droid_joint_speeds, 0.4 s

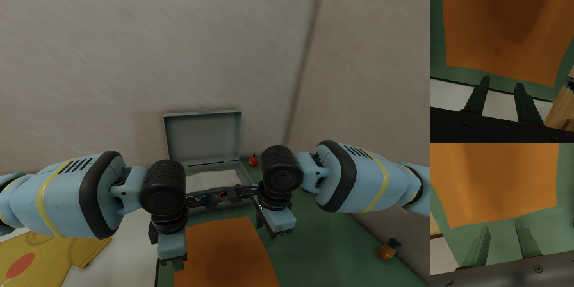R joints 120 42 -86 116 89 -93 -22, 461 -167 881, 2 0 -100, 100 10 2, 39. L joints 124 23 -92 110 92 -89 2, 439 47 878, 0 0 -100, -100 -8 0, 39. Torso joints 346. Base. Head -7 28. Camera 225 -11 1275, 88 -11 -47, -12 -99 0

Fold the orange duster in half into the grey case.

[-0.27, -0.01, -0.13, -0.02, -0.29, 0.19, 0.02, 0.65, -0.24, -0.01, -0.15, -0.05, -0.26, 0.15, -0.05, 0.65, 0.000, 0.000, 0.000, 0.000, 0.00, 0.00]
